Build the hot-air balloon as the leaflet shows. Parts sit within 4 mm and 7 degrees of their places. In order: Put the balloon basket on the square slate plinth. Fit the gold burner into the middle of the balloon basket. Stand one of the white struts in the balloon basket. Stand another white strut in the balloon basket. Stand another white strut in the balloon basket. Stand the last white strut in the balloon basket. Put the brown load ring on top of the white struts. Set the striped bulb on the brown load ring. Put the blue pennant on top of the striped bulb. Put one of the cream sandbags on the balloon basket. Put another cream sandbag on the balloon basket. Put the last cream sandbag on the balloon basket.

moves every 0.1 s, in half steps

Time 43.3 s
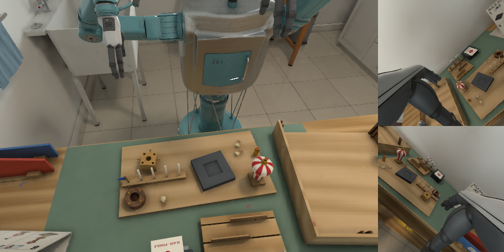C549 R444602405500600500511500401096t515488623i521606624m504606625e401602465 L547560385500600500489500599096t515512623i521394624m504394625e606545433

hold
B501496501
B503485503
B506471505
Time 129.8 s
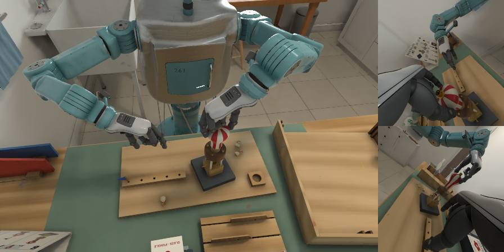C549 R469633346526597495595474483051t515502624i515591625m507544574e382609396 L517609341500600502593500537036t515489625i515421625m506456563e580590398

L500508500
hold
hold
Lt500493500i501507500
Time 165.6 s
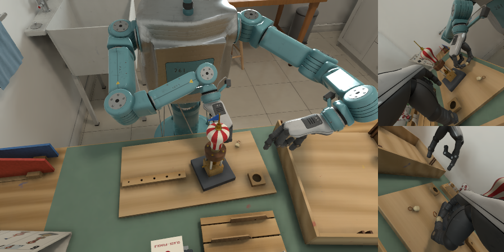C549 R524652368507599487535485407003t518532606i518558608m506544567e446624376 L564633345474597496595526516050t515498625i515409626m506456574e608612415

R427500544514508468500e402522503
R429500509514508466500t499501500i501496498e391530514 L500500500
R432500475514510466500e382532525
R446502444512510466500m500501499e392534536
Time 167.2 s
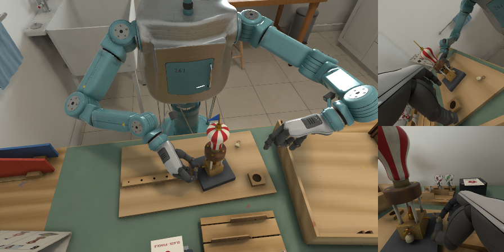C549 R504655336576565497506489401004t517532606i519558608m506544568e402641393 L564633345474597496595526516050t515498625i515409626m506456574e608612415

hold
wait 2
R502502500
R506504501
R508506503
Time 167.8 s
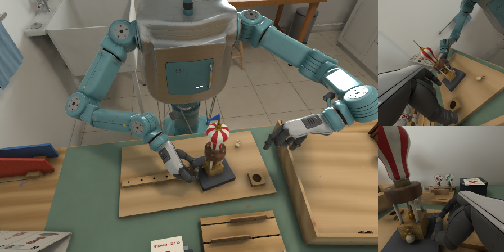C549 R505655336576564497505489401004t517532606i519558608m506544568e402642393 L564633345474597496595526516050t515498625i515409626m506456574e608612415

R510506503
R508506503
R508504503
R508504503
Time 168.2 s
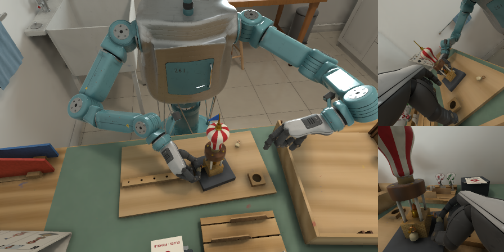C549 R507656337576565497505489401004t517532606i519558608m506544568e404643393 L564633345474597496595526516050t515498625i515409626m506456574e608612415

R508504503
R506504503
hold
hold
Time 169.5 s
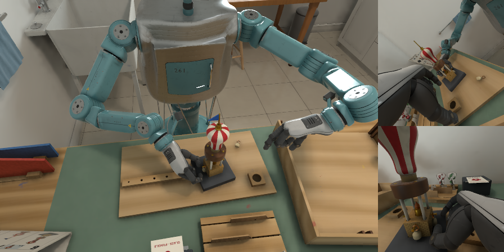C549 R508657337576565497505489401014t517526607i518567607m506544571e405644393 L564633345474597496595526516050t515498625i515409626m506456574e608612415

hold
Rm500500502
Rm500500501
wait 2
Lt500501500i500499500
Lt500504500i500495500
Lt500509500i500490500
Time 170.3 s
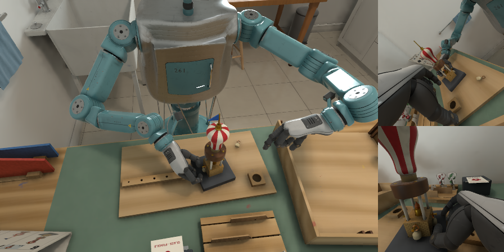C549 R508657337576565497505489401013t517527606i517567608m506544574e405644393 L564633345474597496595526516055t515500625i515406626m506456574e608612415

Lt500512499i500488499
Lt500510498i500491498
hold
hold
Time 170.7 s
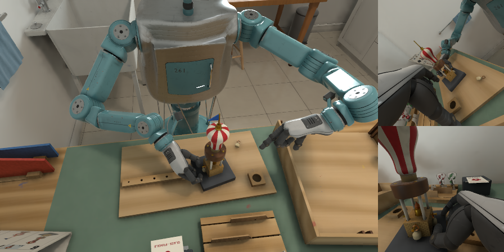C549 R508657337576565497505489401013t517527606i517567608m506544574e405644393 L564633345474597496595526516071t515512623i515394624m506456574e608612415

hold
hold
R485488494 L500474500498504500500t500489502i500505502
R470476488 L500446500498508498500t500484501i500511502
R462468489497494506500 L498418500497512496500t500485498i500511501e481446478
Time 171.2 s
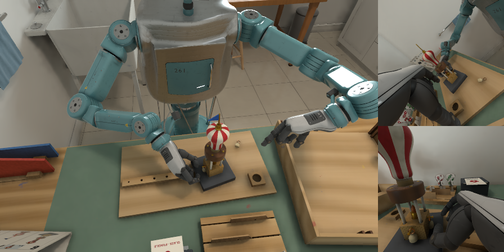C549 R505654336576565497505489401013t517527606i517567608m506544574e403642393 L565627345474597495596526513060t515503625i515400625m506456574e607610413

R463468497496486515500 L498402500497514494500t500489493i500512498e472432473
R467462510493478521500 L493394507496516497500t500489486i500511491e471430476
R469460524491474525500 L480404517496516497500t501490485i500513484
R468456532489474526500 L456448536496516497500t501490489i501511485
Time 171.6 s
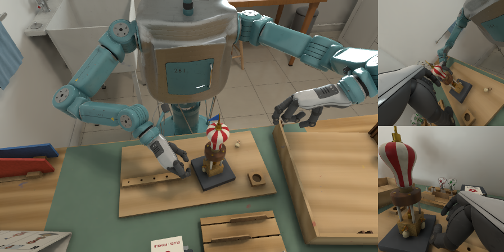C549 R498647338567575504521486403013t517527606i517567608m506544574e396631391 L563607347477597495597523502035t516487612i515418617m506456574e601596409

R468456534487472526500 L433496555496516497500t501488495i501510491
R470458534487472524500 L424530566496516497500i501510497
R470456532485472524500 L424542566496516497500t501496499i501506499
R470456534483474522500 L433558559496516499500i501505500e520540518
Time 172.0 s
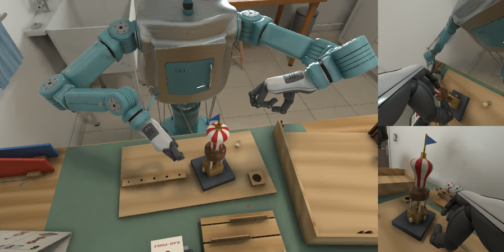C549 R490638345551586507543482411013t517527606i517567608m506544574e390620391 L548610359480598494597520489018t517476607i517430608m506456574e606602412

R470456534483474522500 L446576547496516499500i500503500
R470458534482472520500 L467596528496516499500
R470458534480472519500 L485606512496516499500t500497500i500501500
R470460534478474519500e478464515 L494610503496516499500t500498500i501503499
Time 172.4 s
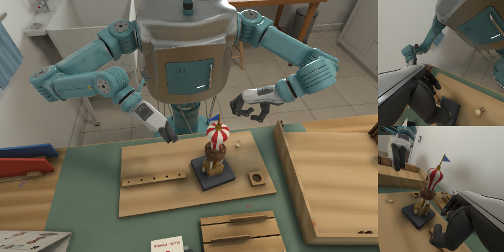C549 R483629353536593503562478425013t517527606i517567608m506544574e385613393 L540628366481598493596517477016t517476606i517433608m506456574e608612414

R468458534478474517500 L498608500496516499500i500501500
R470460536478474515500 L500600500494514499500t500499500i500502500e497540510
R472466532479476513500 L500588500496512499500i499499500e499532508
R477476525483480510500 L500570502496510499500i500499500
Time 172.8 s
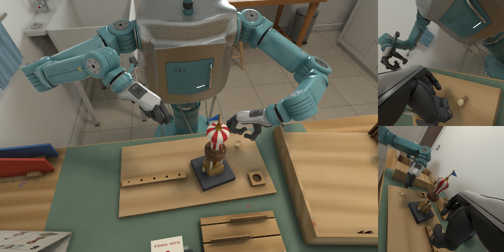C549 R476621360526596492577475442013t517527606i517567608m506544574e380607398 L540650366481598492593516467013t517474606i517434607m506456574e607621416

R482490520487484508500 L500554500498508498500
R489500511490490503500 L500536500498506498500
R497508504494494503500 L500526500
L500514500
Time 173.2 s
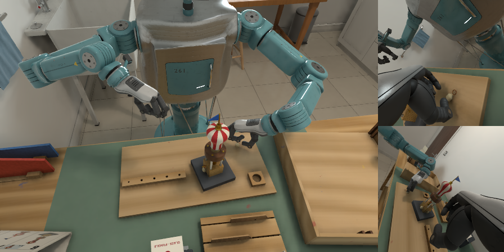C549 R474620362523596486583474450013t517527606i517567608m506544574e378606400 L540659366481598491592514462014t517473606i517433607m506456574e606625417

hold
hold
L500508500
L500516498
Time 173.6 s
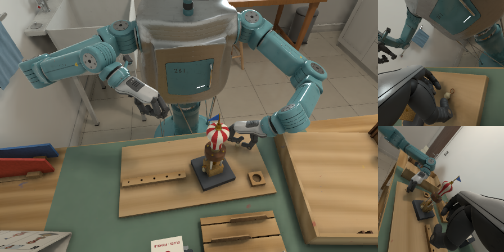C549 R474620362522597487583474451013t517527606i517567608m506544574e378607400 L540660366481598491592514462014t517473606i517433607m506456574e606626417

L500520498
L500518500
L500514500
L500510500
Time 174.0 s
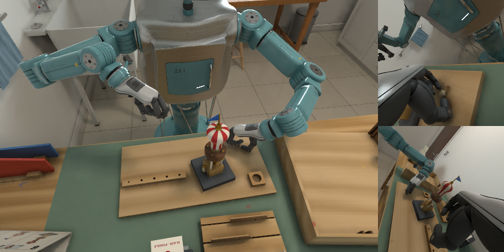C549 R474620362522597487583474451013t517527606i517567608m506544574e378607400 L540664366481598491592514463014t517473606i517433607m506456574e606628417

hold
hold
R500502500 Lt500498501i500502500
Lt500496501i500505500
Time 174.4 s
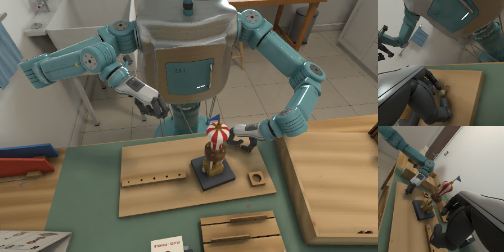C549 R474621362522597487583474451013t517527606i517567608m506544574e378607400 L540664366481598491592514463012t517473606i517434607m506456574e606628417

Lt501496501
Lt501497500i501505500
Lt501498500i501505500
Lt500498500i500505500
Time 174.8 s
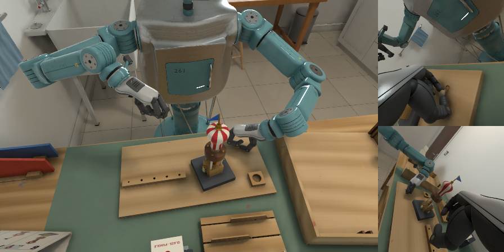C549 R474621362522597487583474451013t517527606i517567608m506544574e378607400 L540664366481598491592514463005t517469606i518440608m506456574e606628417

Lt500498501i500505500
Lt500501501i500501500
Lt501499499i501502498m500500498
R500500500 Lm500500497
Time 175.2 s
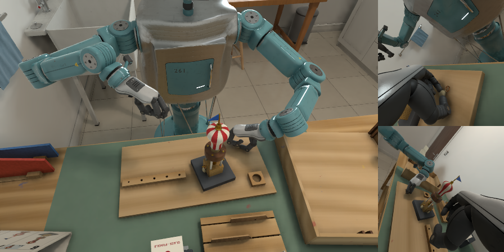C549 R474621362522597487583474451013t517527606i517567608m506544574e378607400 L540664366481598491592514463004t517468606i519442607m506456573e606628417

Lt501497500i501503499m500500497
L498492502t500498500m500500497
L498482502i500503499m500500497
L500478500m500500497
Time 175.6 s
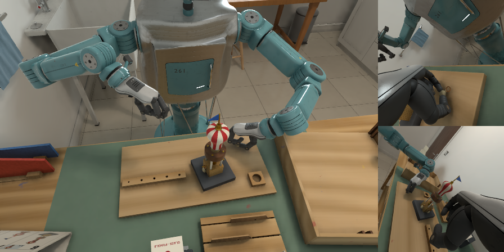C549 R474621362522597487583474451013t517527606i517567608m506544574e378607400 L540662366481598491592514462003t518467606i519442608m506456569e606627417

L500484498
L500492498
L500498500
hold
hold
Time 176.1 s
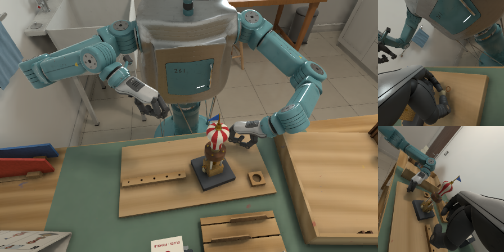C549 R474621362522597487583474451013t517527606i517567608m506544574e378607400 L540660366481598491592514462003t518467606i518442608m506456567e606626417

L500496500502492498500
L500492498508484497500
L499490496512476496500
L497488494516470496500
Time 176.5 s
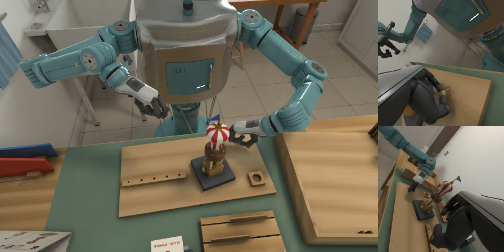C549 R474621362522597487583474451013t517527606i517567608m506544574e378607400 L540659365484598494595514473003t518467606i518442608m506456567e607626417

L497488490518468498500e504486499
L496490486518466500500
L496494484518466500500
L494496485518468500500
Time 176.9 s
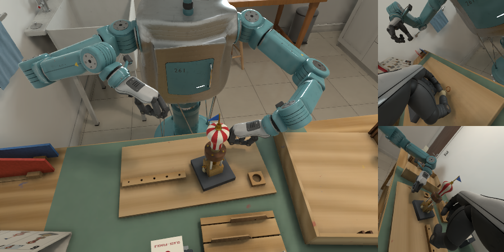C549 R474621362522597487583474451013t517527606i517567608m506544574e378606400 L539657363485599503599515499003t518467606i518442608m506456567e607624417

L494496485516468502500
L496496484516466502500
L498498484517466504500
L496498484517466506500
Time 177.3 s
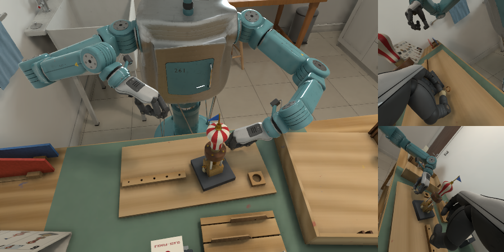C549 R474621362522597487583474451013t517527606i517567608m506544574e378606400 L538656360482598512596515525003t518467606i518442608m506456567e607623417

L496498484517466506500
L496498484517468506500
L496498484515468508500
L498498484515466510500e509496509
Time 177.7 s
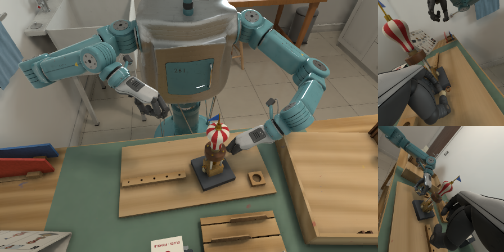C549 R474621362522597487583474451013t517527606i517567608m506544574e378606400 L537655357473595519586514549003t518467606i518442608m506456567e608624418

L498498486513466510500
L498496486513468510500
L496498486514468512500
L496498486512466515500
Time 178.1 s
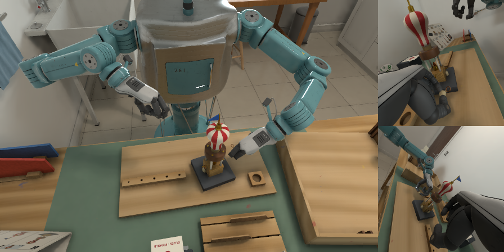C549 R474621362522597487583474451013t517527606i517567608m506544574e378606400 L535654354461590521570514570003t518467606i518442608m506456567e610624420

L498500488510466515500
L498498488510466515500
L498498486510468515500
L498498486510468515500
